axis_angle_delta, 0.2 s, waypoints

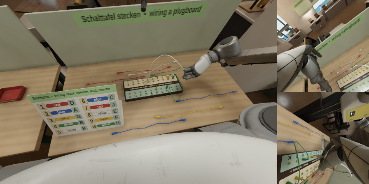R 481 -365 1006, 43 41 -81, -68 74 1, 0, tips 18 42 122, 20 65 124, 7 48 68, -11 47 60. L 553 -106 1360, 0 0 -100, -100 0 0, 73, tips 9 10 133, 16 -112 134, 6 -47 80, -11 -44 71. Base. Head -10 59. Camera 123 -16 1496, 50 -9 -86, -18 -98 0

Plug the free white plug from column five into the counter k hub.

right position: 1.6 -0.9 -1.3; rotation: 0.64 -0.69 0.34 13.3; thumb: 0.2 1.4 -0.6; index: 0.2 -1.5 -0.7; middle: 0.0 0.0 0.0; ring: 0.0 -0.1 0.0
left position: 0.0 0.0 0.0; gripper: 7.4; thumb: 0.0 0.0 0.0; index: 0.0 0.0 0.1; middle: 0.0 -0.1 0.0; ring: 0.0 0.0 0.0
base: 0.0 0.0 0.0
